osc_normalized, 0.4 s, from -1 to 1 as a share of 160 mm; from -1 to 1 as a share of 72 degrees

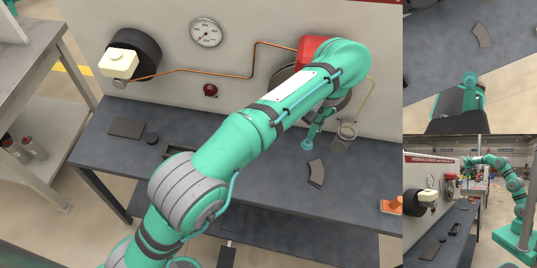R 664 112 1055, -1 0 -100, 51 -86 0, 40. Camera 242 -151 1799, 22 51 -83, 86 -50 -8

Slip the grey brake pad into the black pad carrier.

[0.392, -0.069, -0.424, 0.001, -0.001, 0.099, -1.00]
